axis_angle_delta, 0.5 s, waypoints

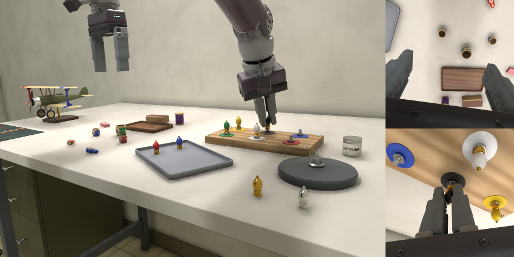R 709 -59 52, 38 8 -92, -70 68 -23, 12. L 484 234 189, 0 0 -100, 0 100 0, 94. Camera 103 -427 188, 68 70 -21, 71 -71 -4

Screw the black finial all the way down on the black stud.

right position: 0.1 0.1 -0.2; rotation: 0.37 0.08 -0.93 68.6; gripper: 0.0
left position: 0.0 0.0 0.0
